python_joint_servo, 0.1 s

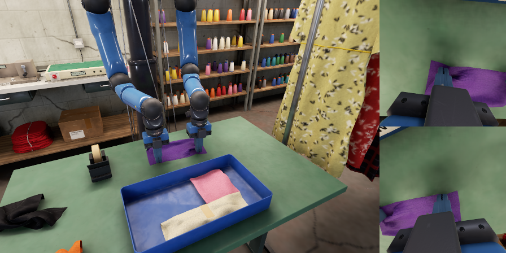R joints -11 19 76 1 -94 18, 549 -122 17, 2 1 -100, -12 -99 -2, 2. L joints -18 23 70 1 -91 11, 556 59 16, 2 -2 -100, -12 -99 2, 1. Torso joints 716. Base. Camera 1226 -285 548, -79 36 -49, 42 91 -1
right.servo_j([-0.193, 0.333, 1.324, 0.010, -1.633, 0.317])
right.gripper.move(0.002)
left.servo_j([-0.314, 0.404, 1.215, 0.010, -1.592, 0.196])
left.gripper.move(0.001)
torso.move(0.716)
base.move(0.000, 0.000, 0.000)

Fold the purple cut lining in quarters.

right.servo_j([-0.197, 0.349, 1.292, 0.003, -1.639, 0.320])
right.gripper.move(0.003)
left.servo_j([-0.316, 0.421, 1.179, 0.001, -1.594, 0.199])
left.gripper.move(0.003)
